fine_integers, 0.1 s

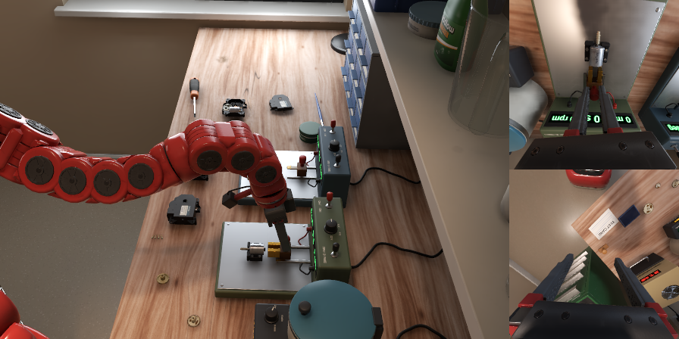R 664 103 288, 0 0 -100, 0 100 0, 80. L 440 647 76, 13 19 -97, -82 58 0, 17. Camera 912 122 879, -56 52 -65, 68 74 0
66385,10291,28828,-7,-31380,29,8000,44046,64678,7605,-13485,26026,1598,1680

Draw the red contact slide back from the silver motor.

66388,10286,28841,-5,-31395,12,8000,44560,65233,7624,-13477,25989,1569,5
